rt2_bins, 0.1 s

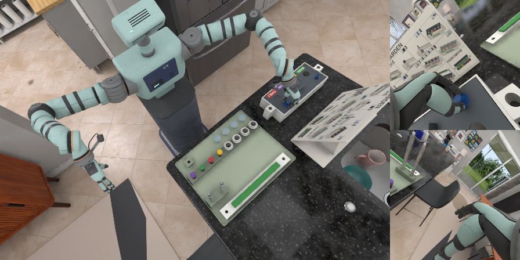R 416 -439 1189, 0 0 -100, 98 -18 0, 81, tips 13 -10 103, 18 89 104, 3 90 105. L 574 428 1014, -4 -4 -100, -98 -22 5, 12, tips 12 -25 105, 20 -49 106, 6 -49 105. Base. Camera 795 -179 1904, -41 15 -90, 59 80 -13

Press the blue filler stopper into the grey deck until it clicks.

0 128 128 128 128 128 128 0 128 128 128 128 128 128 128 128 128 128 128 126 128 128 128 254 128 128 128 128 128 128 128 128 128 128 128 128
